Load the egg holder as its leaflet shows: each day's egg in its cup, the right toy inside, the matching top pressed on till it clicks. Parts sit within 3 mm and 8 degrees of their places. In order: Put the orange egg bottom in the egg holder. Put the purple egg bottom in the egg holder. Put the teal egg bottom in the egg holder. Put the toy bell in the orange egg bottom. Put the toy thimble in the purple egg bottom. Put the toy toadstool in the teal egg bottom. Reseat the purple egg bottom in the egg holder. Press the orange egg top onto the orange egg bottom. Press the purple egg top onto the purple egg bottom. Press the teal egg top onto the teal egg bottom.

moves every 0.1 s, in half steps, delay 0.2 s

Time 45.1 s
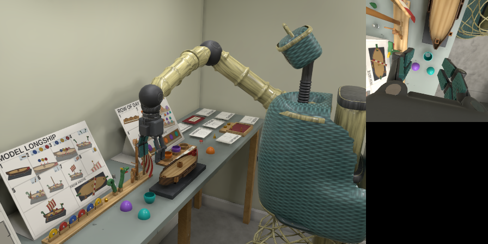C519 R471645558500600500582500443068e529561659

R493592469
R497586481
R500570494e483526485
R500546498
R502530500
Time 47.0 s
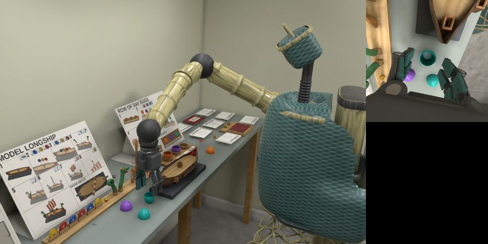C519 R470676551500600500582500443068e521574652

R502526500
R502514499
hold
R500502500
R500500500500500500482
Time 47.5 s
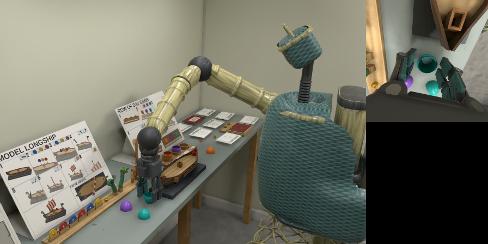C519 R470681551500600500582500443058e519576651

hold
hold
hold
hold
hold
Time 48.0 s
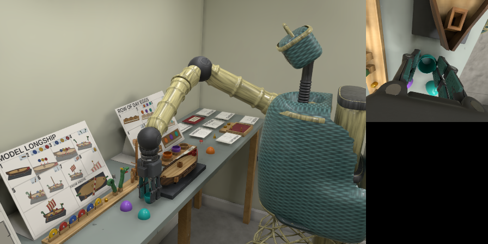C519 R470681551500600500582500443042e519577651

R500480500
R500458500
R500430500
R502412500e523458506
R501400504
R501396511
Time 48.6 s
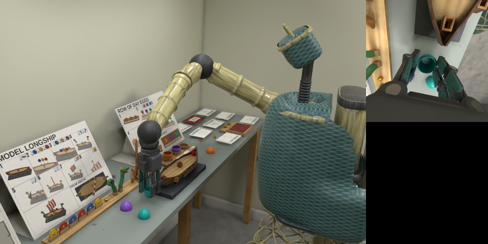C519 R470670551500600500582500443042e523570653

R505400522
R509410531
R512432534
R510456534502496500500
R509470535502488499500
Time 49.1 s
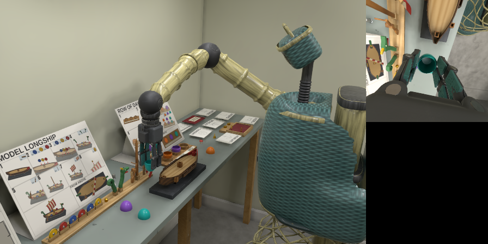C519 R472644556500600499582500443042e530560660

R509476544500480498500
R515480562500472500500e519496563
R521484578500468500500e524498576
R527494589500466498500e527508589
R527508598500466498500
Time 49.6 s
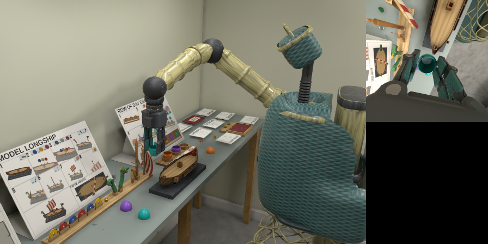C519 R476636572499600500592500461042e535558676

R526516602500466500500
R528518600500468500500
R528520600502468499500
R526522600502468499500
R526522602500468498500
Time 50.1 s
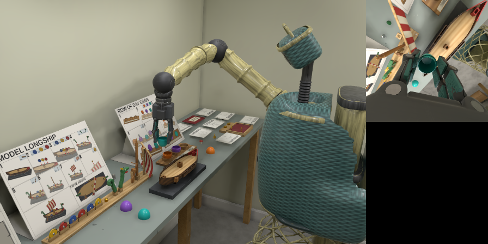C519 R483640599499600500600501492042e544564702

R527522602500470498500
R527520602500470498500
R526520600502468500500
R528520600502468500500
R528520600502470499500
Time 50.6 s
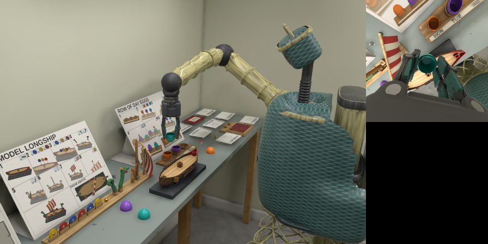C519 R489645624500600499598500519042e557573727

R526520600500470498500
R526520600500470500500
R528522600502468500500
R526520600502468499500
R525522595500468498500
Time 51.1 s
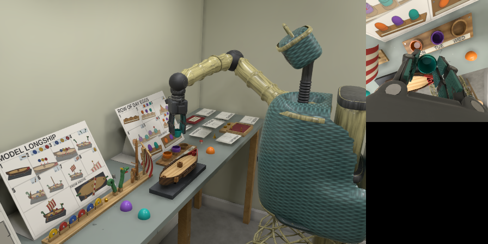C519 R496651652500600499588501547042e576584746

R525524589500470500500e566544548
R519524569502474500500e549538535
R511522544502480500500
R507526529502490499500
R508530527
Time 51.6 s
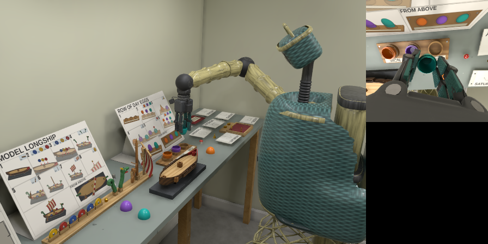C519 R502657675500600499572501569042e591594758

R505530520
R502524509500500500500
R500514502
R500508500
hold
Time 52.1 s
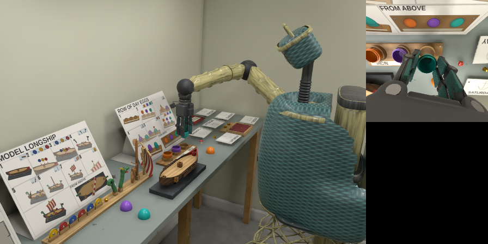C519 R503665680500600500570500571042e594597760

hold
hold
hold
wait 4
R500514498
R500530498
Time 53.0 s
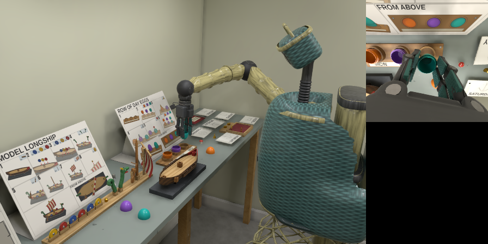C519 R503665681500600500570500571042e594598760

R500540500
R498544500
R500538500
R500528498
R500518498
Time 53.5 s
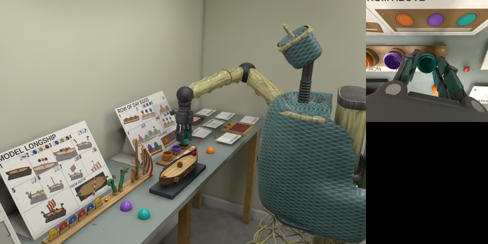C519 R503675681500600500570500571042e592601760

R500510498500500500514
R500504500
hold
hold
hold
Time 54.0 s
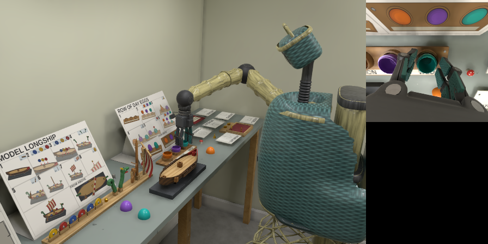C519 R503678681500600500570500571056e592602761

hold
R500480498
R502460500e512490503
R512450509e523490506
R520456520500502500484
R520470520500508500500
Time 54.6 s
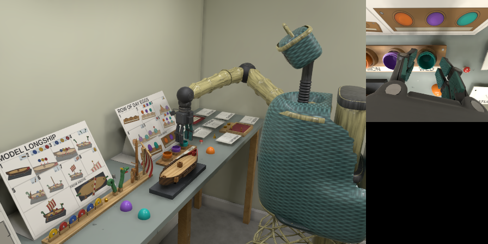C519 R504671681500600500570500571056e594601761

R518486517500514500500
R521494522500524500500
R529494530500532500500
R538496537500536500500
R543498540500538498500
